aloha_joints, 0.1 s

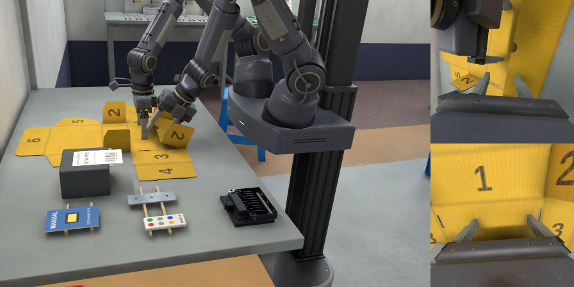R joints -23 57 -5 90 -23 42 39, 487 -30 15, 1 0 -100, -1 -100 0, 110. L joints -15 42 2 127 -136 25 55, 448 69 49, 52 -17 -84, -85 -7 -52, 54. Torso joints 509. Base. Camera 622 1189 523, -28 -87 -41, -96 28 6
[-0.253, 0.733, 0.042, 2.222, -2.365, 0.433, 0.966, 0.49, -0.402, 1.000, -0.082, 1.575, -0.400, 0.725, 0.683, 1.00, 0.509, 0.000, 0.000, 0.000]

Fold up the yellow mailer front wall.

[-0.340, 0.670, -0.020, 2.233, -2.242, 0.382, 0.882, 0.50, -0.393, 1.014, -0.080, 1.580, -0.400, 0.709, 0.679, 1.00, 0.508, 0.000, 0.000, 0.000]
